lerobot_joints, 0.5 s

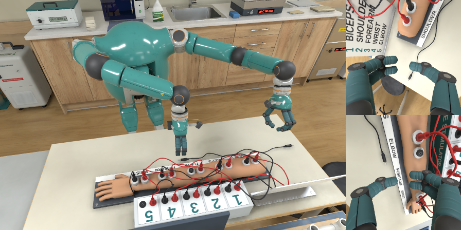R joints 126 20 -102 62 102 -71 80, 596 57 126, 23 -7 -97, 94 -23 24, 22, tips 0 -20 130, 12 19 131, -12 19 131. L joints 73 70 -27 67 77 -84 16, 653 450 171, 39 -12 -92, -92 -16 -37, 22, tips 0 20 130, 12 -19 130, -12 -19 131. Torso joints 425. Base. Camera 1084 -122 780, -71 22 -67, 31 95 -1
{"right_j1.pos": 125.9, "right_j2.pos": 20.4, "right_j3.pos": -102.2, "right_j4.pos": 62.2, "right_j5.pos": 102.3, "right_j6.pos": -71.1, "right_j7.pos": 80.2, "right_grip.pos": 17, "right_thumb_x.pos": 0.0, "right_thumb_y.pos": -19.8, "right_thumb_z.pos": 129.6, "right_index_x.pos": 11.5, "right_index_y.pos": 19.2, "right_index_z.pos": 130.7, "right_middle_x.pos": -11.5, "right_middle_y.pos": 19.1, "right_middle_z.pos": 130.6, "left_j1.pos": 73.4, "left_j2.pos": 69.9, "left_j3.pos": -27.0, "left_j4.pos": 66.6, "left_j5.pos": 76.7, "left_j6.pos": -83.5, "left_j7.pos": 15.5, "left_grip.pos": 17, "left_thumb_x.pos": 0.0, "left_thumb_y.pos": 19.9, "left_thumb_z.pos": 129.7, "left_index_x.pos": 11.5, "left_index_y.pos": -18.9, "left_index_z.pos": 130.4, "left_middle_x.pos": -11.5, "left_middle_y.pos": -18.8, "left_middle_z.pos": 130.7, "t1.pos": 424.7, "forward.pos": 0.0, "left.pos": 0.0, "turn_left.pos": 0.0}

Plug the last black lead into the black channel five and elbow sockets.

{"right_j1.pos": 121.0, "right_j2.pos": 1.2, "right_j3.pos": -105.2, "right_j4.pos": 40.5, "right_j5.pos": 101.8, "right_j6.pos": -81.1, "right_j7.pos": 74.1, "right_grip.pos": 17, "right_thumb_x.pos": 0.0, "right_thumb_y.pos": -19.8, "right_thumb_z.pos": 129.6, "right_index_x.pos": 11.5, "right_index_y.pos": 19.0, "right_index_z.pos": 130.8, "right_middle_x.pos": -11.5, "right_middle_y.pos": 19.6, "right_middle_z.pos": 130.7, "left_j1.pos": 75.2, "left_j2.pos": 65.8, "left_j3.pos": -35.6, "left_j4.pos": 48.6, "left_j5.pos": 66.6, "left_j6.pos": -78.8, "left_j7.pos": -9.2, "left_grip.pos": 17, "left_thumb_x.pos": 0.0, "left_thumb_y.pos": 20.2, "left_thumb_z.pos": 129.7, "left_index_x.pos": 11.5, "left_index_y.pos": -18.8, "left_index_z.pos": 130.5, "left_middle_x.pos": -11.5, "left_middle_y.pos": -18.8, "left_middle_z.pos": 130.8, "t1.pos": 425.5, "forward.pos": 0.0, "left.pos": -0.1, "turn_left.pos": 0.0}
